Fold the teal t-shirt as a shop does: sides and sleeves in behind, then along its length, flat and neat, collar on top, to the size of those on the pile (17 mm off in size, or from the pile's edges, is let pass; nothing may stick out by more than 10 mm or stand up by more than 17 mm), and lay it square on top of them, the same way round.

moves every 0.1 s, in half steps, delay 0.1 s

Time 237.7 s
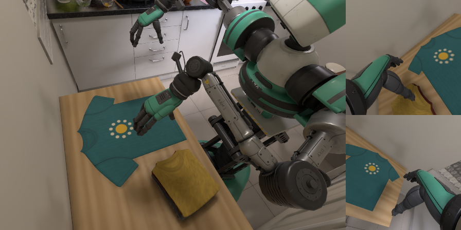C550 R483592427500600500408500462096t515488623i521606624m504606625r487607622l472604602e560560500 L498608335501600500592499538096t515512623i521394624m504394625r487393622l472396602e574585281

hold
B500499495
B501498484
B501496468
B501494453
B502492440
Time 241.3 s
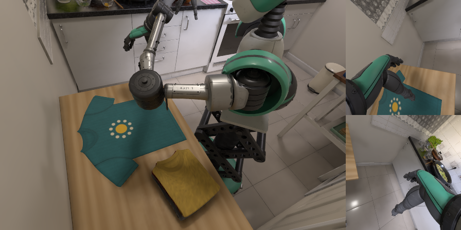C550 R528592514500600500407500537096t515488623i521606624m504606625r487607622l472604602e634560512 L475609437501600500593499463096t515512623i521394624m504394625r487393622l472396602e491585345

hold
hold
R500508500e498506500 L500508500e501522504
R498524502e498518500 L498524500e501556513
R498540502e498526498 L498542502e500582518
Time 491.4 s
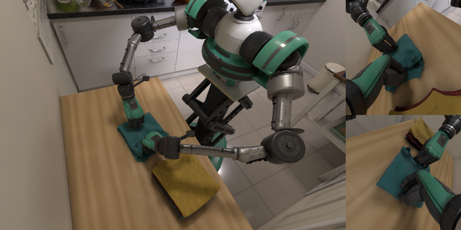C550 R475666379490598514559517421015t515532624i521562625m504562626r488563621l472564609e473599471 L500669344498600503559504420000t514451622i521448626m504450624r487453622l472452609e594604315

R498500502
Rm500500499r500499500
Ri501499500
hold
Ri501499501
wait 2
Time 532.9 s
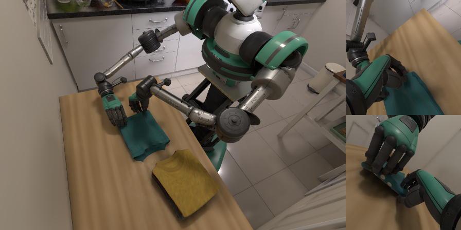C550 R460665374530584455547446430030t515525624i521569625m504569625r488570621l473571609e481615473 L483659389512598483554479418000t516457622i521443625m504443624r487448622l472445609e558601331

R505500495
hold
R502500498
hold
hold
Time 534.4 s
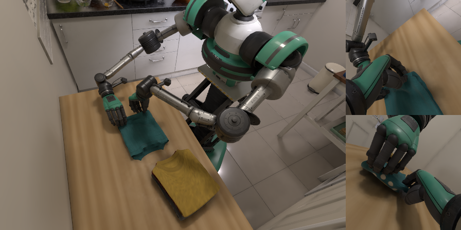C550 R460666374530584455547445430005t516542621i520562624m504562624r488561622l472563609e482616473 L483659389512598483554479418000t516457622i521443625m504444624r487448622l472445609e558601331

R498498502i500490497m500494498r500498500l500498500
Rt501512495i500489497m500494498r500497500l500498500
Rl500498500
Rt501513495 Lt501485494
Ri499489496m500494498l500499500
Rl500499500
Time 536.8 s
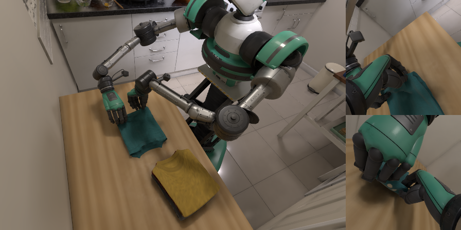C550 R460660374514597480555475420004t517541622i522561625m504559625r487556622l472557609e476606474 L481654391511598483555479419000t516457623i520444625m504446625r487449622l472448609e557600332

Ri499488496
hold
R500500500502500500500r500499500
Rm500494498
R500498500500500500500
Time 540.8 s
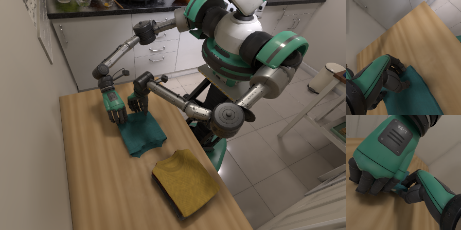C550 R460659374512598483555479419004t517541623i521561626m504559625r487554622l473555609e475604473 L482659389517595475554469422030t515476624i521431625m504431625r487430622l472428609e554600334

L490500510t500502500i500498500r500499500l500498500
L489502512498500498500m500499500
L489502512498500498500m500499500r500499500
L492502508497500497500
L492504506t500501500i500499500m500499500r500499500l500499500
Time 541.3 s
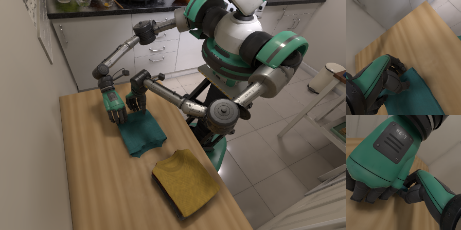C550 R460659374512598483555479419004t517541623i521561626m504559625r487554622l473555609e475604473 L479660391519594473553467422033t515477624i521429625m504429625r487429622l472427609e551599337

L495510505496498499500m500499500
L495514505495500497500t500501500m500499500r500499500
L497516503
L497516503496500499500
L500516500
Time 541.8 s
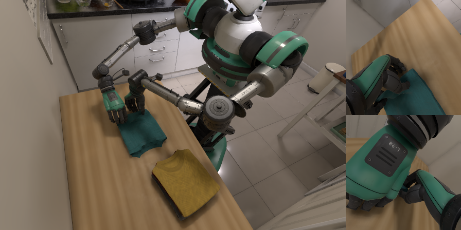C550 R460659374512598483555479419004t517541623i521561626m504559625r487554622l473555609e475604473 L478663392522593470552463423035t515478624i521428625m504428625r487428622l472426609e548600341

L502512498500500500500
L503510495e503498495
L506508493
hold
hold
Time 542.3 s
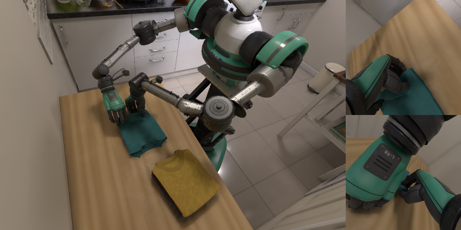C550 R460659374512598483555479419004t517541623i521561626m504559625r487554622l473555609e475604473 L479666391522593469553462424035t515478624i521428625m504428625r487428622l472426609e549600341

hold
L500500500
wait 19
L503500497t500499500i500501500m500502500r500502500l500501500
L505500495t501496500m500501500r500505500l500505500
L505500495t501489498i500504499m500503499
L505500495t500496500i500503500m500504500
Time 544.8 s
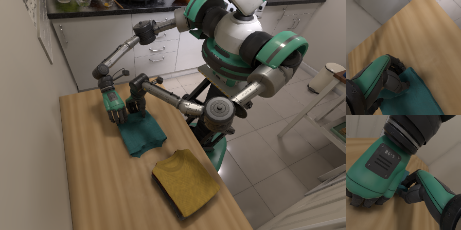C550 R460659374512598483555479419004t517541623i521561626m504559625r487554622l473555609e475604473 L480666391522593469553463424031t515476624i521429625m504429625r487431622l472429610e549600340

L506502493i500503500m500504500
L503502495t500500501i500502501m500504501r500503500l501503500
L503502497i500503500m500503500
L503502497t500497500i500504500m500504500r500504500l500504500
Lt500499500i500502500m500501500
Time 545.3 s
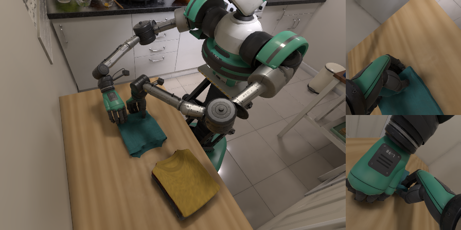C550 R460659374512598483555479419004t517541623i521561626m504559625r487554622l473555609e475604473 L480667389522593469553463424021t515471624i521434625m504435625r487435622l473433610e550601339

L502500498t501492498i500504499m500503499r500505500l500504500
L502500498t502483495i500508498m500505498l500504500
Lt502479493i500510497m500506498
Lt501485495r500502500l500502500
Lt501491497i500506499r500502500l500502500
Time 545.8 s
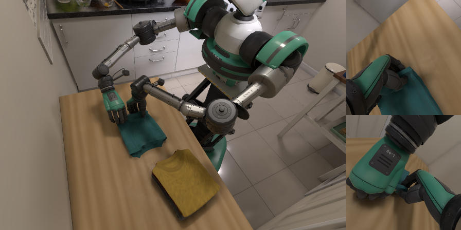C550 R460659374512598483555479419004t517541623i521561626m504559625r487554622l473555609e475604473 L481667389522593469553463424005t516460622i521440624m504440624r487440622l472439610e551601339

Lt501494498i500504499m500503500l500502500
Lt500497499i500503500m500502500r500502500l500502500
Lt500499500i500502500l500502500
Lt500501500i500501500r500502500
Lt500501501m500501500
Lt500501501
Lt500501500i499500500
Lt500501500r501501499l500501500
hold
Li501500500r500501500
hold
Lt500501500
hold
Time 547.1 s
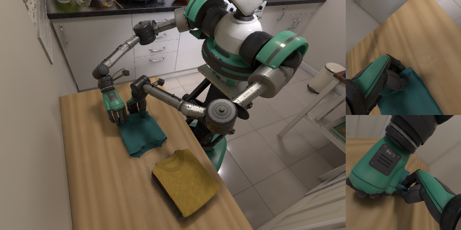C550 R460659374512598483555479419004t517541623i521561626m504559625r487554622l473555609e475604473 L481667389522593469553463424011t515465624i521439625m504441625r487445622l472443610e551601339

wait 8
Lt500499500
Lt500493498i499504499m500502499
Lt501486496i499508498m500504499
Lt502480492i499511496m501506498
hold
Lt502482493
hold
Lt502482493m500505498r500501500l501501500
Li500510497
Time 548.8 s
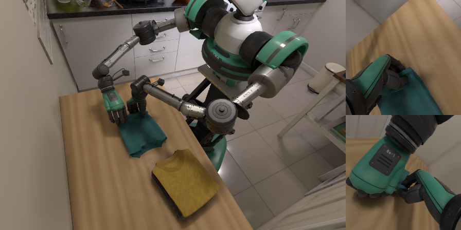C550 R460659374512598483555479419004t517541623i521561626m504559625r487554622l473555609e475604473 L481667389522593469553463424004t515461623i521441624m504442625r487445622l472443610e551601339

Lm500506498
Lt502482493
R500498500 L500492500500500502500
R500496500 L502482500502500502500t502481492i499511496r500501499l500501500
R502490500 L502476500503500503500
R502488498 L502472498505500503500r500501500
R500484498 L502468498505500503500
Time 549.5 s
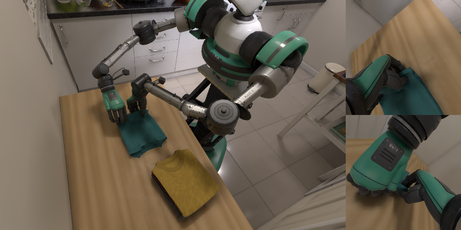C550 R460658374512598483555479419004t517541623i521561626m504559625r487554622l473555609e475604474 L481663389520594471553465423004t515461623i521441625m504443625r487446621l473445610e551600337

R500482498 L504466499505500503500
R502480498 L504462501505500503500
R504478499 L504460501505500505500
R505472497500498500500 L505458495503498505500
R508466494 L508454494505498503500
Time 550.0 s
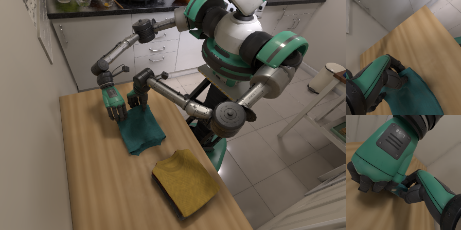C550 R460653373512598483555479419004t517541623i521561626m504559625r487554622l473555609e474602474 L482654389516596476555471421004t515461623i521441625m504443625r487446622l473445610e554598333

R511456486502498502500 L512448490505500503500e515480477
R516446483503498503500 L518444485505500503500e521476472
R521440480 L518442482507498504500
R523442479504498501500e491470486 L520444482507498504500
R514460485 L513460487503498503500
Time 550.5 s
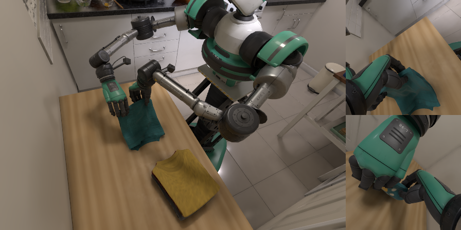C550 R464639369511598485557481420004t517541623i521561626m504559625r487554622l473555609e473598472 L485639386513597482557478421004t515461623i521441625m504442625r487446622l473445610e559593327

R505482495 L506482493
hold
hold
R500500500 L500500502
hold
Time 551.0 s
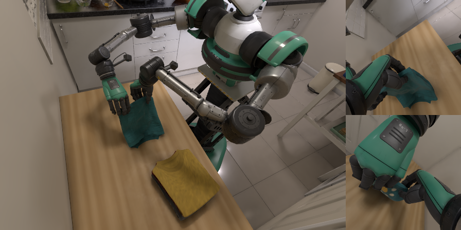C550 R465636368511598486557482420004t517541623i521561626m504559625r487554622l473555609e472595471 L486636384512598482557479421004t515461623i521441625m504442625r487446622l473445610e561592324

hold
L502500500
hold
hold
R508482494502500502500 L508480494503500503500
R513464487503498503500 L513462487505500505500
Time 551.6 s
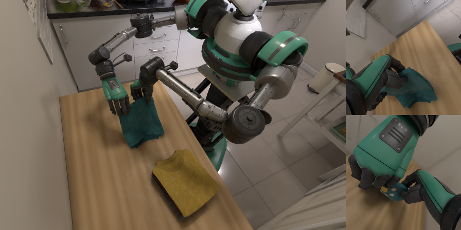C550 R465636368510598486557483420004t517541623i521561626m504559625r487554622l473555609e472595471 L487636384512598483557479421004t515461623i521441625m504442625r487446622l473445610e561592324

R518456482503498503500 L518456482507500506500
R518458482503498503500 L518458482507498504500m500506497
R518460482503500505500 L519460480505498503500
R517460481503500503500 L519462480505500503500
R519462480503498503500 L519462480505500503500
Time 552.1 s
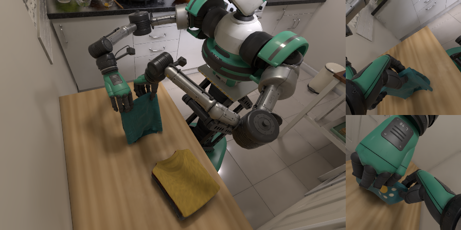C550 R470625363507599489558487420004t517541623i521561626m504559625r487554622l473555609e471590466 L491625380508599489559486420004t515461623i520441625m504443625r487446622l473445610e568590320

R519464480503498503500 L519464480505500503500
R521466478503500503500 L519466478503500503500
R521468478503500503500 L521468478503500503500
R522470476503500503500 L522470476503500503500
R520472476503500503500e502474474 L522470476503500503500e532486485
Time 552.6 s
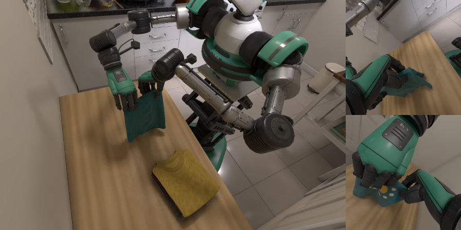C550 R475616357505600493559491420004t517541623i521561626m504559625r487554622l473555609e471585460 L496616374505600493559492420004t515461623i520441625m504443625r487446622l473445610e575588315

R522472476503500503500i499487495 L522472474503500503500
R524472477503500503500 L522472474503500503500
R524474475 L524474475504500501500
R525474473502500502500 L525476473504500501500
R525474471503500503500 L525476471504500501500
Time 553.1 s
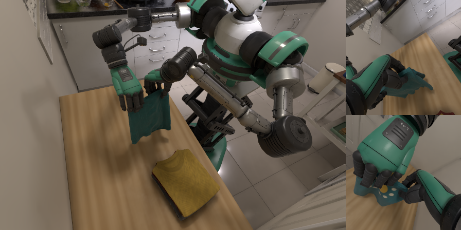C550 R480609350503600496559495420004t517541623i520560625m504559625r487554622l473555609e472580452 L502608367502600497559496420004t515461623i520441625m504443625r487446622l473445610e583585312

R525476471503500503500 L527478471503500503500
R527478469503500503500 L527478471
R527478469 L527478471502500500500
R527480469502500502500 L527480469502500500500
R525484471502500502500 L525484471502500500500
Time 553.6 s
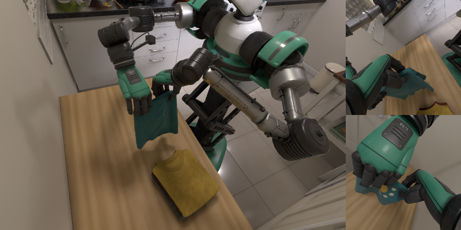C550 R487603342500600499560499420004t517541623i520560625m504558625r487554622l473555609e475575443 L509603359500600500559499420004t515461623i520441625m504443625r487446622l473445610e592584309

R517490481 L517490481
hold
L500498502500500500500
hold
hold
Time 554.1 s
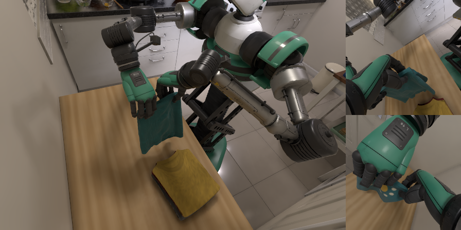C550 R490601339499600499560500420004t517541623i520560625m504558625r487554622l473555609e477573438 L511601356500600500559500420004t515461623i520441625m504443625r487446622l473445610e597583309

hold
hold
R500498500 L500500500
hold
hold
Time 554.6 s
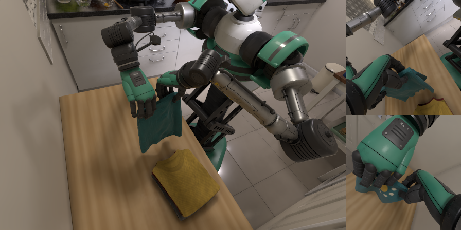C550 R490601339499600499560500420004t517541623i520560625m504558625r487554622l473555609e477573438 L511601356500600500559500420004t515461623i520441625m504443625r487446622l473445610e597583309

hold
hold
hold
hold
hold
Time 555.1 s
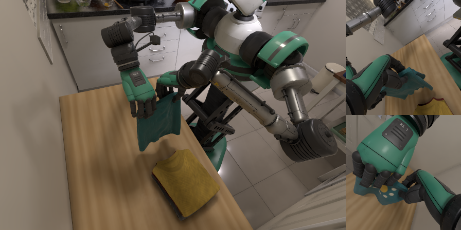C550 R490601339499600499560500420004t517541623i520560625m504558625r487554622l473555609e477573438 L511601356500600500559500420004t515461623i520441625m504443625r487446622l473445610e597583309

hold
hold
hold
hold
hold
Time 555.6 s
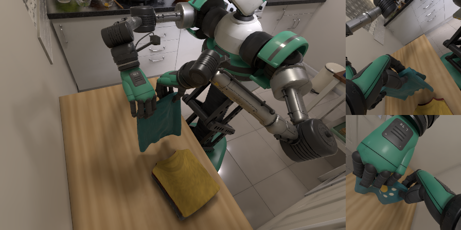C550 R490601339499600499560500420004t517541623i520560625m504558625r487554622l473555609e477573438 L511601356500600500559500420004t515461623i520441625m504443625r487446622l473445610e597583309

hold
hold
hold
hold
hold
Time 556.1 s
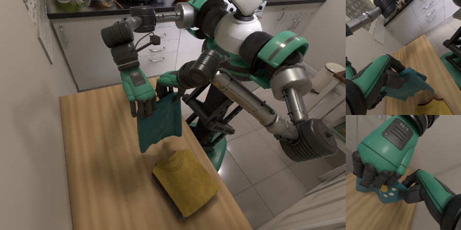C550 R490601339499600499560500420004t517541623i520560625m504558625r487554622l473555609e477573438 L511601356500600500559500420004t515461623i520441625m504443625r487446622l473445610e597583309

hold
hold
hold
R499500504 L500498502 B500500501
R496500509502502500500 L496498507 B501502503
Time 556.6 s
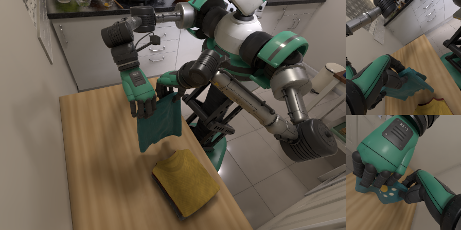C550 R490601339499600499560500420004t517541623i520560625m504558625r487554622l473555609e477573438 L511601356500600500559500420004t515461623i520441625m504443625r487446622l473445610e597583309

R491498514 L493500513500502500500 B501503505
R488498516500502500500e490494518 L491500514500504500500 B502504507
R487500522500504500500 L488500518500504500500e481496502 B502505509
R481500529500506500500 L484498527500504502500 B503507511
R480500534500506500500 L483498531500506502500 B503508513
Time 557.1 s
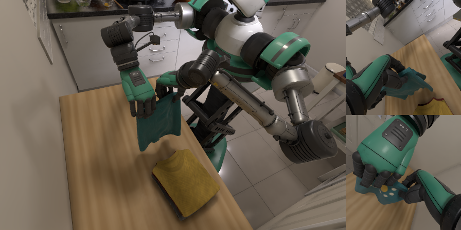C550 R489601339499600500559500419004t517541623i520560625m504558625r487554622l473555609e475573438 L511601356500600500559500419004t515461623i520441625m504443625r487446622l473445610e596583308

R479500540500506500500 L482500535500506500500 B503509515
R474498543500506500500 L478500536500506500500 B504510517
R471498547500506498500 L476498542502508500500 B504511519
R470500551502508498500 L474498543502508500500 B505511520
R470500553502508500500 L473500547500508500500 B505512521
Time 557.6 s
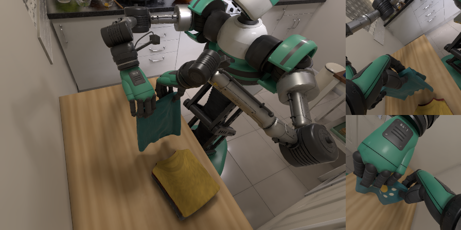C550 R489601339500600500560500420004t517541623i520560625m504558625r487554622l473555609e472575438 L511601356500600501559501419004t515461623i520441625m504443625r487446622l473445610e595584305

R467498556500508500500e484498562 L471498549500508502500 B505513522
R465500558500510500500 L470498551500508502500 B505514523
R466498560502510500500 L472498553500510500500 B505514523
R466500562502510500500 L469500555500510500500 B506514524
R464500562500510500500 L467500554500510500500e451492516 B506514524
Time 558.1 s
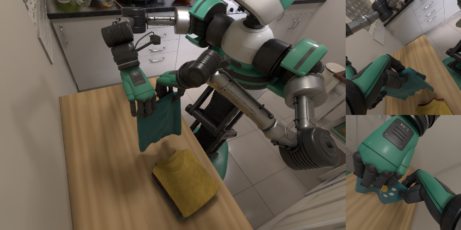C550 R490601339500600500559500419004t517541623i520560625m504558625r487554622l473555609e468575438 L511601356500600500559500419004t515461623i520441625m504443625r487446622l473445610e594583302

R462500561500510500500 L468500552500510500500 B506514524
R464500562502508500500 L470498553500510502500 B505514524
R466498560502508500500 L472496553502508502500 B505514524
R467498558500510500500e499494567 L472498553502508500500 B505514523
R467498556500510500500 L472500551500510500500 B505513522
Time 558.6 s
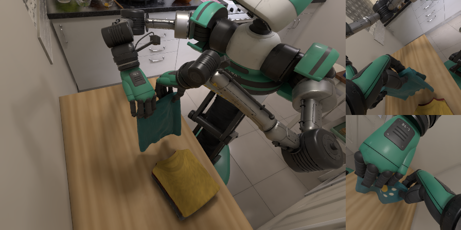C550 R490601339500600500559500420004t517541623i520560625m504558625r487554622l473555609e468577437 L511601356500600501559501420004t515461623i520441625m504443625r487446622l473445610e594582300

R467500554502508500500 L473500547500508502500 B505512521
R470502551502508500500 L473500545500508502500 B505511520
R473498547500508500500 L476498542500508500500 B504511519
R474498543500506500500 L479498538500506500500 B504510518
R477500538500506500500 L482498535500506500500 B504509516
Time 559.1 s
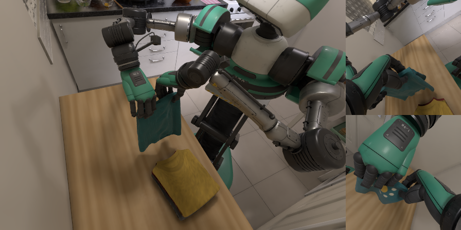C550 R489601339500600499559500419004t517541623i520560625m504558625r487554622l473555609e469576438 L511601356500600500559500419004t515461623i520441625m504443625r487446622l473445610e594581300

R480500533 L483498529500506500500 B503508513
R481500529502504500500 L484500525 B502507511
R486498526502504500500 L487500522500502502500 B502506510
R489498520 L492498519500504502500e490494506 B502504508
R493500513500502500500 L493498511e493492505 B501503505
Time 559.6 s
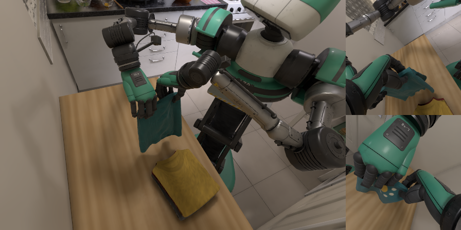C550 R490601339499600500559500420004t517541623i520560625m504558625r487554622l473555609e471576437 L511601355499600500559500420004t515461623i520441625m504443625r487446622l473445610e595580301

R494500507
L497500503 B501501501
hold
hold
hold
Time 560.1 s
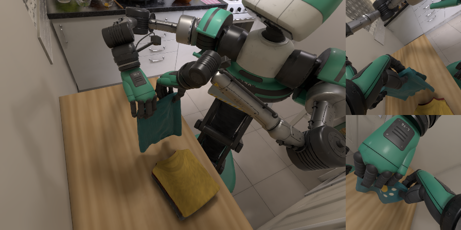C550 R490601339499600500559500420004t517541623i520560625m504558625r487554622l473555609e472575437 L511601355499600500559500419004t515461623i520441625m504443625r487446622l473445610e596579300

hold
hold
hold
hold
hold
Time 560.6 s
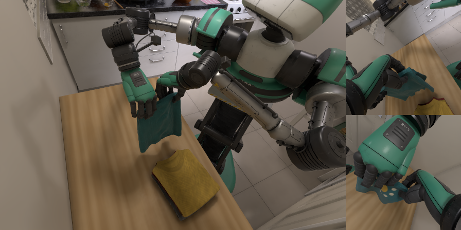C550 R490601339499600500559500420004t517541623i520560625m504558625r487554622l473555609e472575437 L511601355499600500559500419004t515461623i520441625m504443625r487446622l473445610e596579300

hold
hold
hold
hold
R502514498 L502514498
R502530498 L502530498
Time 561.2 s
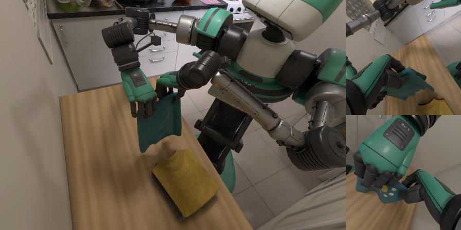C550 R490601339499600500560500420004t517541623i520560625m504558625r487554622l473555609e472575437 L511601355499600500559501419004t515461623i520441625m504443625r487446622l473445610e596579300

R503534497 L503536497
R504532493 L506532493
R508530492 L508528492
R510528490 L508526490500500498500
R510524490 L510524490
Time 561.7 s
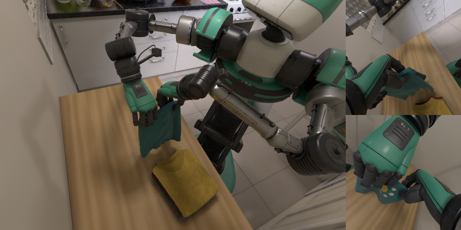C550 R491610337499600500560500420004t517541623i520560625m504558625r487554622l473555609e472577437 L513610354499600500559500419004t515461623i520441625m504443625r487446622l473445610e598584299

R509522488 L511524488
R511520486500502500500 L512522484
R514518483 L514520483502500502500
R517516477502500500500 L517518477
R518516475503500503500 L520514474503500503500
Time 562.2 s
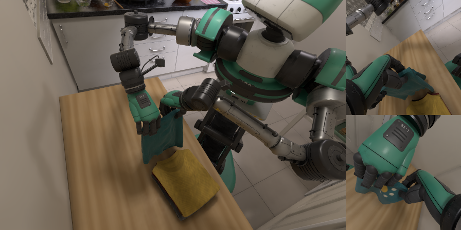C550 R494616333499600500559501419004t517541623i520560625m504558625r487554622l473555609e472579434 L516616350499600501559501420004t515461623i520441625m504443625r487446622l473445610e603588297

R520514474505500505500 L521512472505500503500
R521510472 L520510474505500503500
R521506472503500503500 L520506474503502503500e533506489
R520504474505500503500 L520504474503500503500
R520502474505500503500 L520504474503500503500
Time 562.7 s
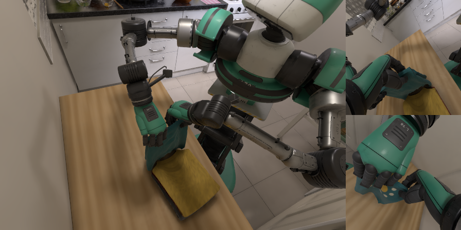C550 R499619326496600505559506419004t517541623i520560625m504558625r487554622l473555609e471581425 L521619342496600505559506419004t515461623i520441625m504443625r487446622l473445610e611592295

R520502474503500503500 L521502472505500503500
R523502472503500505500e502494462 L523502472505500503500
R521502472503500505500 L523502472505500503500
R520502474505500503500 L521502472505500503500
R520504474505500503500 L520506474503500503500
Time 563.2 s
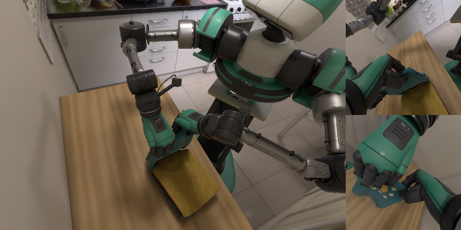C550 R504620318493599509559511420004t517541623i520560625m504558625r487554622l473555609e471581414 L526620335493599510559512420004t515461623i520441625m504443625r487446622l473445610e620594293

R520508474503500503500 L520508476503500503500
R520510476503500503500 L520510476505500503500
R520516476505500505500 L520516476505500503500
R520520476505500505500 L518520475505500503500
R518524475505500503500 L518524475505500505500
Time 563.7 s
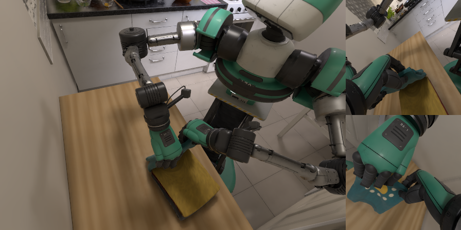C550 R510623312489598514558518421004t517541623i520560625m504558625r487554622l473555609e473581404 L531623328490598514558517421004t515461623i520441625m504443625r487446622l473445610e628598292

R515524479503500503500 L517524477
R511514488502500502500 L511516486502500502500
R505504497
hold
hold
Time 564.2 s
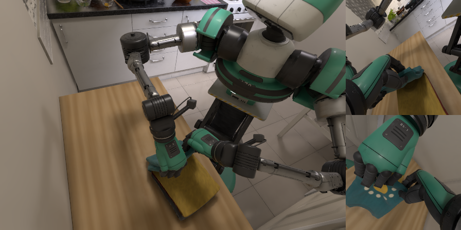C550 R512627308487598516558521421004t517541623i520560625m504558625r487554622l473555609e475583397 L534627325487598517558521421004t515461623i520441625m504443625r487446622l473445610e633601293

R500500500
hold
hold
hold
R506508491502500500500 L506508491502500500500
R514518483504500501500 L512518482
